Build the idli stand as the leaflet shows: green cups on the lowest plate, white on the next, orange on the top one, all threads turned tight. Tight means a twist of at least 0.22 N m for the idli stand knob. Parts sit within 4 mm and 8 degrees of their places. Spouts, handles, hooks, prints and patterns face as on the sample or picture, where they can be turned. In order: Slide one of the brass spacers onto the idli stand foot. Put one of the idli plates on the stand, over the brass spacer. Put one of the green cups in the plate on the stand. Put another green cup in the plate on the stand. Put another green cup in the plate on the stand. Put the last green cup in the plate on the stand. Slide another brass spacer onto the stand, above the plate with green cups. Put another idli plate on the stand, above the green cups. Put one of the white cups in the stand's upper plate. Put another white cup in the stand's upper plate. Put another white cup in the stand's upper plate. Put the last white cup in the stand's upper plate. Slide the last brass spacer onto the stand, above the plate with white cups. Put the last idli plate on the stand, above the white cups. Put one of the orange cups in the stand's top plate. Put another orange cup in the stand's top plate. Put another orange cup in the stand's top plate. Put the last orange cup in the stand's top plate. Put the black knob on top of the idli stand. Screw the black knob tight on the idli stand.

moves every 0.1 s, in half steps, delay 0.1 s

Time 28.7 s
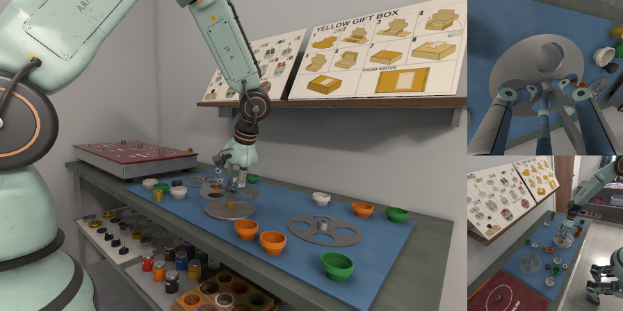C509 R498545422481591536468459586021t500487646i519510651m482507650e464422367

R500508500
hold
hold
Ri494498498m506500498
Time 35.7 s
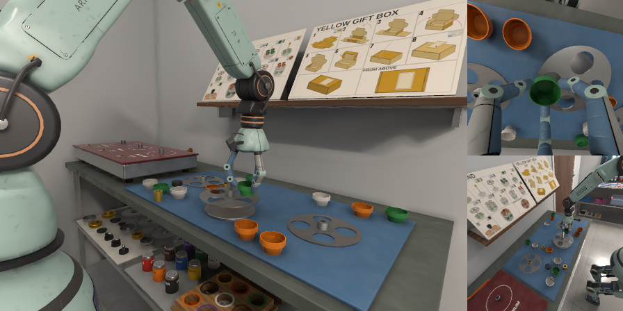C509 R508540412497600503457496590048t500468646i528516646m472516646e461420368

hold
hold
hold
R502508500
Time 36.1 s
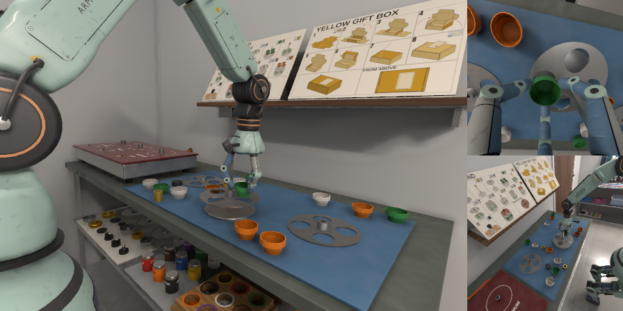C509 R506541414496600504457495590048t500468646i528516646m472516646e461421369

R502518502
R500528502
R500532500
R500528500
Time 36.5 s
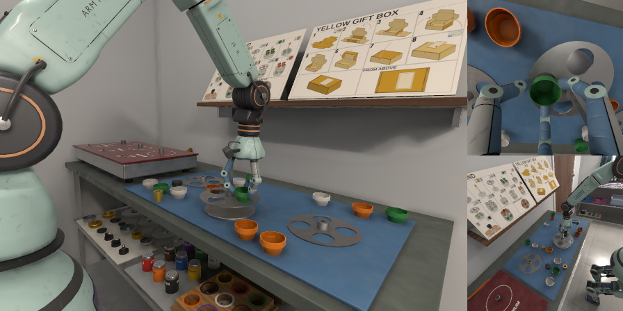C509 R507546414496600504457495590048t500468646i528516646m472516646e462422370

R500518500t500508498m510493497
R500510500
hold
hold
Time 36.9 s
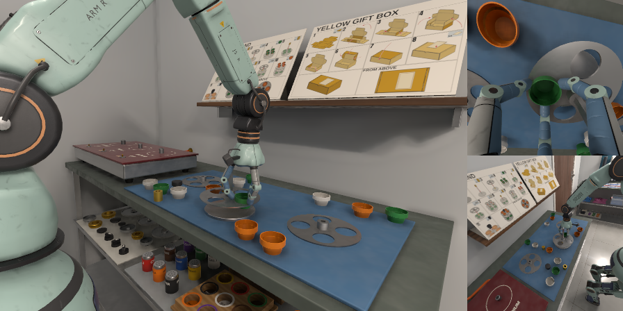C509 R507549414496600504457495590048t500468646i528516646m472516646e464424372

hold
R500498500t500504499i495497498m505496498
Rt500501500i500500501m501500500
R500498500t500498500i502501500m498501500
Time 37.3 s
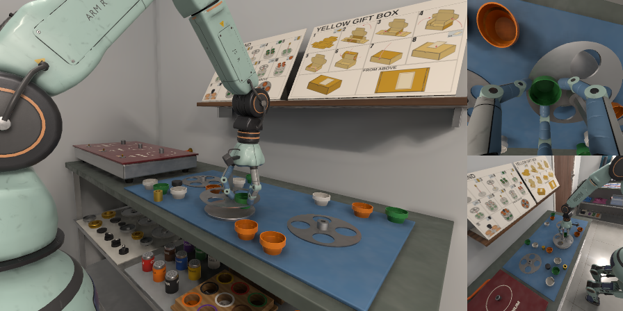C509 R507549414496600504457495590049t500467646i528516646m472516646e464424372

R500496500t500496500i503502500m497502500
R500486500t500494500i504503500m495503500
R498474500i504502500
R498448502t500498500
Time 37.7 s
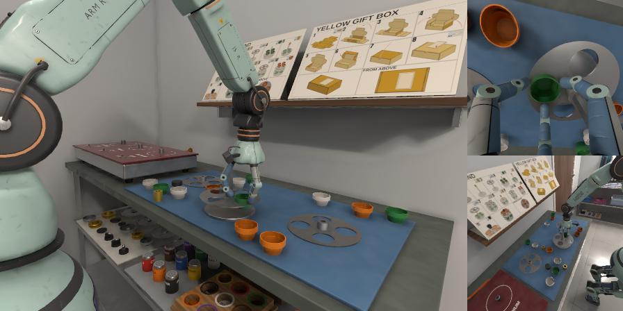C509 R507547414496600504457495590058t500462646i532518647m468518647e464424371

R494424503
R487406507
R479398514
R464402523500496500500
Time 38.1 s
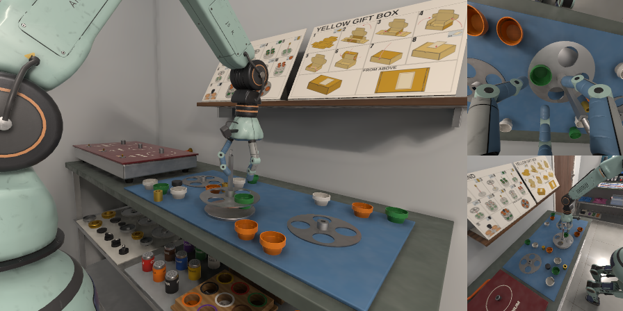C509 R504529416497600504457495590062t500461646i534519647m466519647e457418366

R449418533500492500500
R430442544498490500500
R418468551498490500500
R411494556500490500500
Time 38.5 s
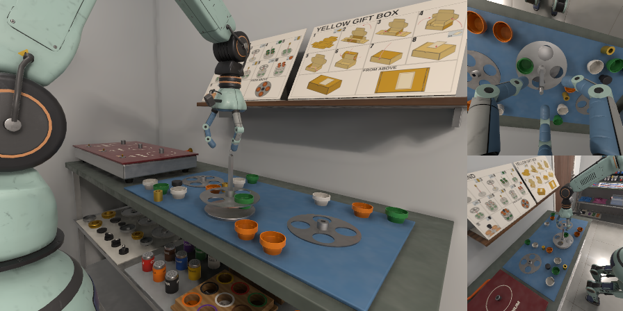C509 R492514424497600503451496587062t500461646i534519647m466519647e447412361

R409516556500488498500
R411534556500488498500
R414544554500490500500
R420550549500490500500
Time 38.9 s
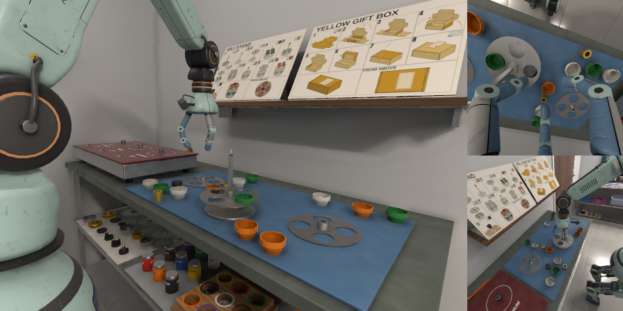C509 R472518436499600502444498583062t500461646i534519647m466519647e443413365

R422556549500488500500
R424560547500488500500
R424564547500490500500
R424566547500490500500
